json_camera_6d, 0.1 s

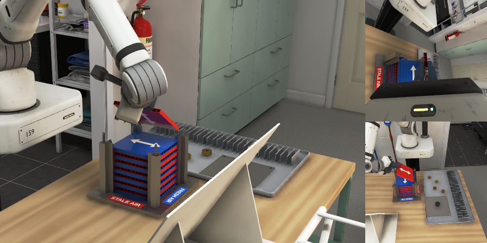R -124 -36 1275, -24 18 96, 30 -92 24, 8. Base. Camera 643, 3 -94 -35
{"arm": {"position": [-0.124, -0.036, 1.275], "rotation": [-0.925, -0.341, -0.167, 0.297, -0.923, 0.243], "gripper": 0.008}, "base": [0.000, 0.000, 0.000]}

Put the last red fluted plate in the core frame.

{"arm": {"position": [-0.123, -0.019, 1.284], "rotation": [-0.925, -0.341, -0.166, 0.297, -0.924, 0.242], "gripper": 0.006}, "base": [0.000, 0.000, 0.000]}
